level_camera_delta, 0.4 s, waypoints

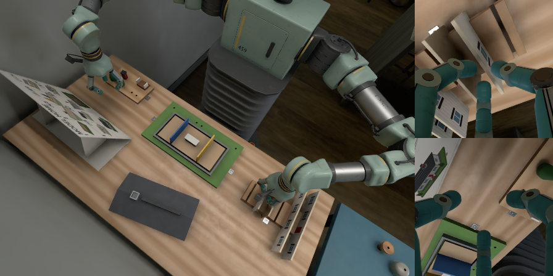R -310 690 544, 0 100 0, 57 0 82, 57, tips 0 -36 146, 31 18 146, -32 18 147. L 308 747 158, 0 100 0, -82 0 57, 19, tips 0 18 146, 15 -9 146, -15 -9 146. Base. Camera 859, 10 89 44, 99 -11 0

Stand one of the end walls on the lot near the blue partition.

R500500500500500500501t500499500i500500500m500500500 L501515497500499501501t500500500i500500500m499500501 B500500500
